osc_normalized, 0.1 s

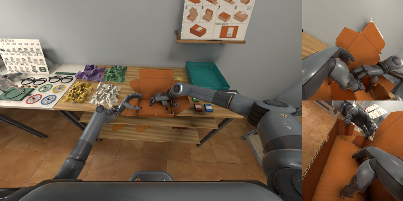R 559 -55 817, 2 3 -100, 33 94 3, 96, tips 17 -10 122, 29 106 123, 6 107 125, -18 107 121. L 539 75 891, 2 -99 -13, -96 2 -27, 69, tips 19 -4 124, 27 -89 125, 6 -89 125, -17 -91 121. Base. Head 0 50. Camera 124 1 1398, 64 0 -77, 0 -100 0

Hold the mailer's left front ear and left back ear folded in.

[0.000, 0.000, 0.000, 0.000, 0.000, 0.000, -0.78, 0.000, 0.000, 0.000, 0.000, 0.000, 0.000, 0.000, 0.000, 0.000, 0.000, 0.000, 0.000, 0.007, -0.002, -0.005, 0.003, -0.020, 0.007, -0.16, 0.000, -0.015, -0.003, 0.000, 0.000, 0.000, 0.000, 0.000, 0.000, 0.000, 0.000, 0.000, 0.000, 0.000, 0.000, 0.000, 0.000]
